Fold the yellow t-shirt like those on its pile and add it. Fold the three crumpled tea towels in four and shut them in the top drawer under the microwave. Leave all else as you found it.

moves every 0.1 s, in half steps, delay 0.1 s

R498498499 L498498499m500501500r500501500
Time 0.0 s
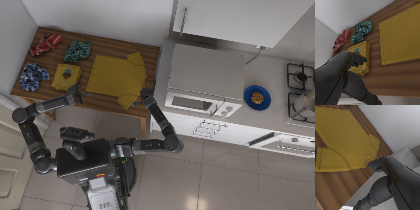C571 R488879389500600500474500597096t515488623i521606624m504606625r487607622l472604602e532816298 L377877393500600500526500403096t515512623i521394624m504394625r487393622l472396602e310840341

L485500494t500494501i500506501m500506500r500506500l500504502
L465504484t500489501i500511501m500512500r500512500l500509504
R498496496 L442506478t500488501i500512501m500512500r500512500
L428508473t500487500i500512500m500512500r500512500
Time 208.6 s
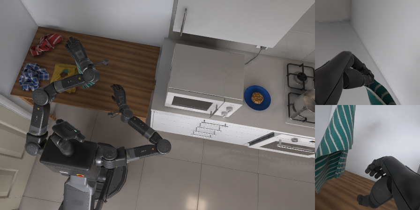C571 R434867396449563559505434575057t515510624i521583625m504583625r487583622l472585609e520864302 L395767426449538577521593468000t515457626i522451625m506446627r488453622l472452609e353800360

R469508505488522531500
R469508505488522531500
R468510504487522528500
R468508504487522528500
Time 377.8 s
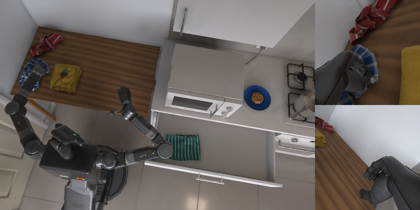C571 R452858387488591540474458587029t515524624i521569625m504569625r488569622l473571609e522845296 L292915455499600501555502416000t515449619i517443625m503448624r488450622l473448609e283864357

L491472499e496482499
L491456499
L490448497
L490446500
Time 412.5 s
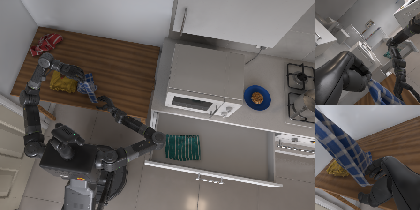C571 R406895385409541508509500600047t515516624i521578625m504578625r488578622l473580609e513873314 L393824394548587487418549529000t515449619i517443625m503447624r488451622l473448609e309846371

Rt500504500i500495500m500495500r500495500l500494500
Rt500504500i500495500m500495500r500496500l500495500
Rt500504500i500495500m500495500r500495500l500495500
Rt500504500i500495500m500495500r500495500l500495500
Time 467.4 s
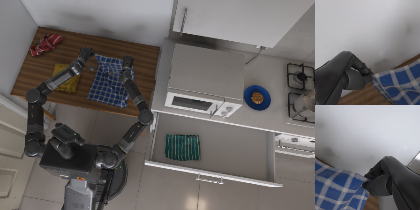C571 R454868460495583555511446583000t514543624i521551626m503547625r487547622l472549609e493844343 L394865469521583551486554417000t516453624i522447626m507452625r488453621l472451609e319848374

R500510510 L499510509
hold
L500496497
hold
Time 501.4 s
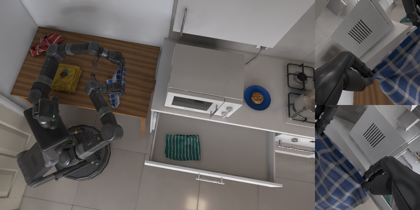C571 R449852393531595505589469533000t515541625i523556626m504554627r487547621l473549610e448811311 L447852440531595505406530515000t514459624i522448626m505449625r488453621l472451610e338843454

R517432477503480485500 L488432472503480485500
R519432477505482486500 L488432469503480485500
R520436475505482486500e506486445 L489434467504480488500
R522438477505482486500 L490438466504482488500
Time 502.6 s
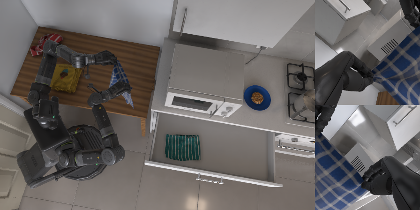C571 R463817381549583526561446557000t515541625i523556626m504554627r487547621l473549610e452808281 L442817423550583526418555483000t515459625i522448626m505450624r488453621l472451610e341825450

R508480489 L495480486
R502492494
hold
hold
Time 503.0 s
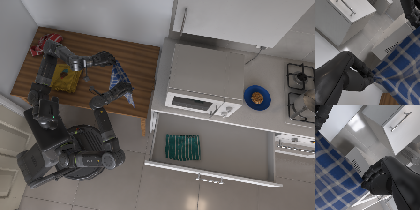C571 R465812379550581530557443559000t516541625i523556626m504554627r487547621l473549610e452809278 L441813420551581530421557480000t515459625i522448626m505450624r488453621l472451610e343822448

R498498499 L498498499
hold
hold
hold
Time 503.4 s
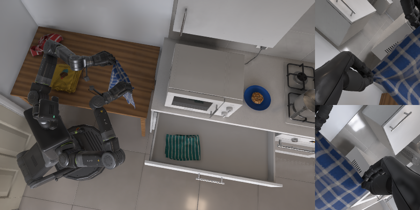C571 R465813379550581530557443559000t516541625i523556626m504554627r487547621l473549610e452809278 L441813421551581530420557480000t515459625i522448626m505450624r488453621l472451610e343822448

hold
hold
hold
hold
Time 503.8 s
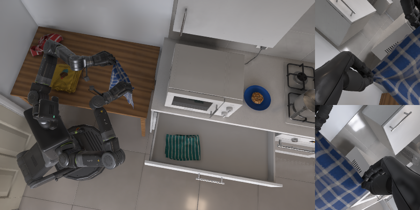C571 R465813379550581530557443559000t516541625i523556626m504554627r487547621l473549610e452809278 L441813421551581530420557480000t515459625i522448626m505450624r488453621l472451610e343822448

hold
hold
hold
hold
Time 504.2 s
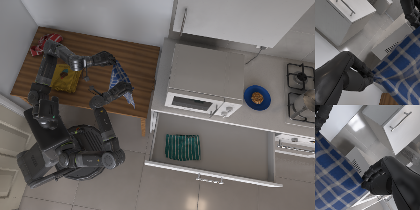C571 R465813379550581530557443559000t516541625i523556626m504554627r487547621l473549610e452809278 L441813421551581530420557480000t515459625i522448626m505450624r488453621l472451610e343822448

hold
hold
hold
hold
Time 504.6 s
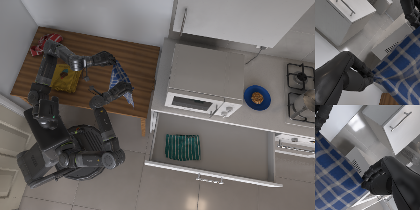C571 R465813379550581530557443559000t516541625i523556626m504554627r487547621l473549610e452809278 L441813421551581530420557480000t515459625i522448626m505450624r488453621l472451610e343822448

hold
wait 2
B499499501
B498495504
B494488509
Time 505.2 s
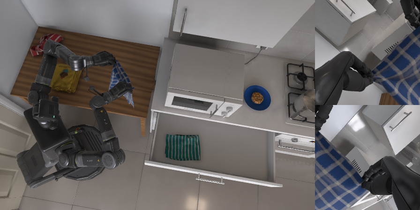C571 R465813379550581530557443559000t516541625i523556626m504554627r487547621l473549610e452809278 L441813421551581530420557480000t515459625i522448626m505450624r488453621l472451610e343822448

B491481515
L500496490500498500500 B487473521
B484466526
B481460531
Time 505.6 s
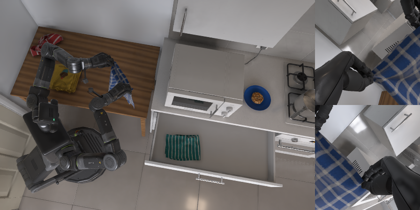C571 R464812377549581532555443561000t516541625i523556626m504554627r487547621l473549610e455809274 L438813417550581532421557477000t515459625i522448626m505450624r488453621l472451610e339822440

B479455535
B477450539
L500498500 B475445543
B473440547
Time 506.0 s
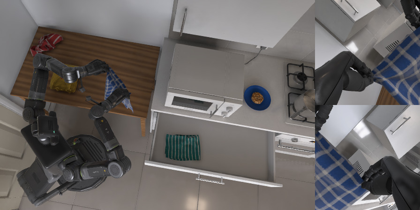C571 R461812369546581536548443566000t515541625i523556626m504554627r487547621l473549610e462809266 L431813406546581536424557469000t515459625i522448626m505450624r488453621l472451610e331822420

B472436550
B471434551
B470432552
B470431553
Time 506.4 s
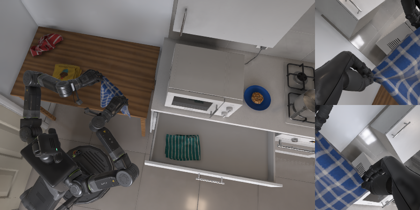C571 R459812357540581542539443572000t515541625i523556626m504554627r487547621l473549610e474809256 L424812390541581543429557459000t515459625i522448626m505450624r488453621l472451610e322822390

B470431554
B470432553
B470434552
B471436550
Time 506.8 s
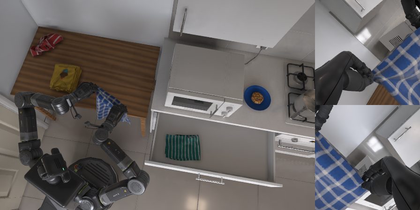C571 R458813345533581548527443577000t515541625i523556626m504554627r487547621l473549610e489809247 L418813372534581548436557448000t515458625i522447626m505450624r488453621l472451610e318822356

B473439548
B474442545
B476447541
B478453537
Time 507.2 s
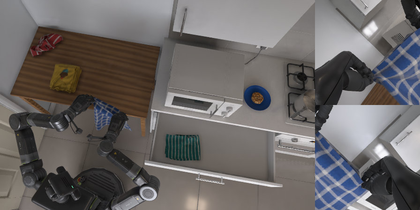C571 R459813333526581552516443580000t515542625i523556626m504554627r487547621l473549610e503809241 L416813355526581553444557440000t515458625i522447626m505450624r488453621l472451610e318822325

B481458533
B483464528
B486470523
B490478517
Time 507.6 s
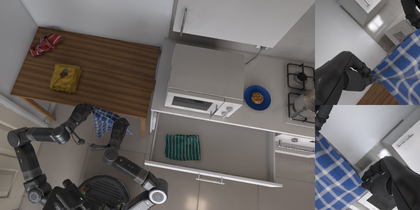C571 R460813326521581555508443582000t515542625i523556626m504554627r487547621l473549610e513809238 L416813343521581555450557435000t516458625i522447626m505450624r488453621l472451610e321822304

B493485512
B496493506
hold
hold
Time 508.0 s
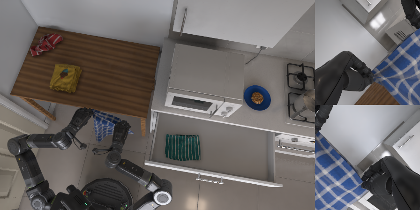C571 R462813323519581555505443582000t515542625i523556626m504554627r487547621l473549610e517809237 L416813338519581556453557433000t516458625i522447626m505450624r488453621l472451610e323822295

hold
hold
hold
hold
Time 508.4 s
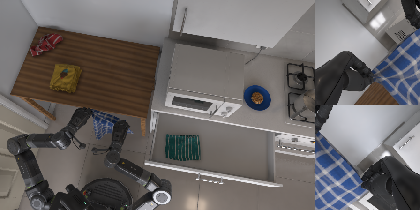C571 R461813323519581555505443582000t515542625i523556626m504554627r487547621l473549610e517809237 L415813339519581556453557433000t516458625i522447626m505450624r488453621l472451610e323822295

hold
hold
hold
hold
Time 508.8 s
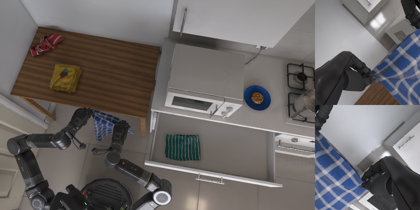C571 R461813323519581555505443582000t515542625i523556626m504554627r487547621l473549610e517809237 L415813338519581556453557433000t516458625i522447626m505450624r488453621l472451610e323822295

hold
hold
hold
hold
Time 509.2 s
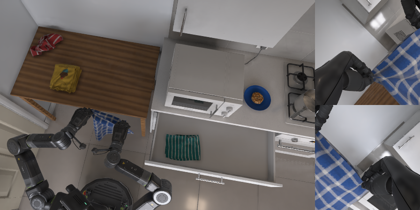C571 R461813323519581555505443582000t515542625i523556626m504554627r487547621l473549610e517809237 L415813338519581556453557433000t516458625i522447626m505450624r488453621l472451610e323822295

hold
hold
hold
hold
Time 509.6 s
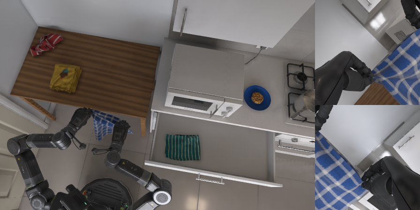C571 R461813323519581555505443582000t515542625i523556626m504554627r487547621l473549610e517809237 L415813338519581556453557433000t516458625i522447626m505450624r488453621l472451610e323822295

hold
hold
hold
hold
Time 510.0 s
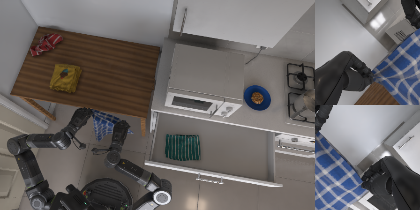C571 R461813323519581555505443582000t515542625i523556626m504554627r487547621l473549610e517809237 L415813338519581556453557433000t516458625i522447626m505450624r488453621l472451610e323822295

hold
hold
hold
hold
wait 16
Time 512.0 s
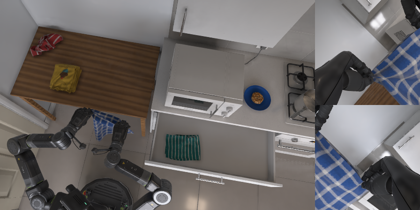C571 R461813323519581555505443582000t515542625i523556626m504555627r487547621l473549610e517809237 L415813338519581556453557433000t516458625i522447626m505450624r488453621l472451610e323822295

hold
hold
hold
hold
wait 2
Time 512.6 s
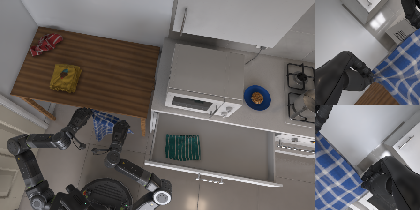C571 R461813323519581555505443582000t515542625i523556626m504555627r487547621l473549610e517809237 L415813338519581556453557433000t516458625i522447626m505450624r488453621l472451610e323822295

hold
hold
hold
hold
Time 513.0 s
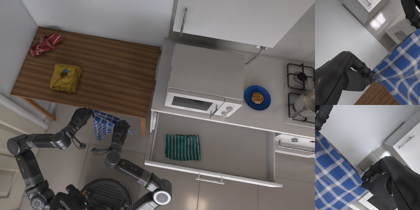C571 R461813323519581555505443582000t515542625i523556626m504555627r487547621l473549610e517809237 L415813338519581556453557433000t516458625i522447626m505450624r488453621l472451610e323822295

hold
B500499500
B500496500
B501491500
B502486500
